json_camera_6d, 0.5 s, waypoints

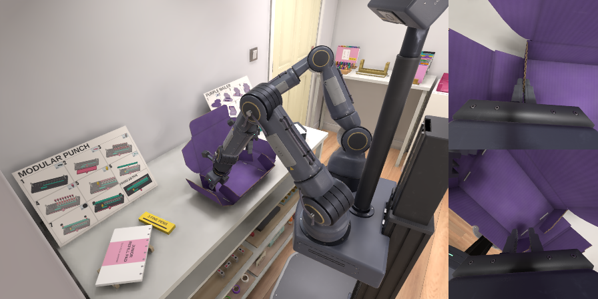R 115 -1 1184, 1 86 52, -19 -51 84, 24. L -51 160 1113, -28 62 73, 65 -44 62, 3. Base. Camera 1594, -6 -84 -54
{"right": {"position": [0.115, -0.001, 1.184], "rotation": [-0.982, 0.110, -0.156, -0.190, -0.506, 0.841], "gripper": 0.024}, "left": {"position": [-0.051, 0.160, 1.113], "rotation": [-0.703, -0.652, 0.283, 0.654, -0.438, 0.617], "gripper": 0.003}, "base": [0.000, 0.000, 0.000]}

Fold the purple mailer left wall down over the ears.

{"right": {"position": [0.171, -0.010, 1.205], "rotation": [-0.860, 0.261, -0.440, -0.511, -0.419, 0.750], "gripper": 0.024}, "left": {"position": [-0.049, 0.170, 1.117], "rotation": [-0.715, -0.624, 0.316, 0.653, -0.434, 0.620], "gripper": 0.005}, "base": [0.000, 0.000, 0.000]}
